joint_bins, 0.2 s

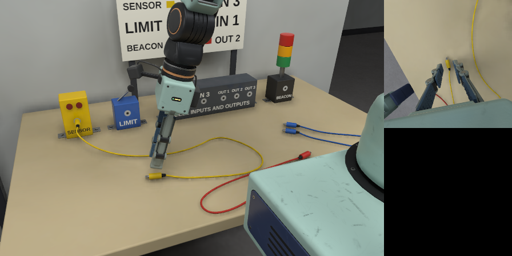R joints 2 42 20 120 3 14 -69, 441 177 864, 5 26 -97, 98 -21 0, 32. Torso joints 421. Base. Camera -132 315 1250, 82 -31 -48, -36 -93 0

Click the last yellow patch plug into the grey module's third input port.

127 130 127 128 128 126 128 59 128 128 128 128
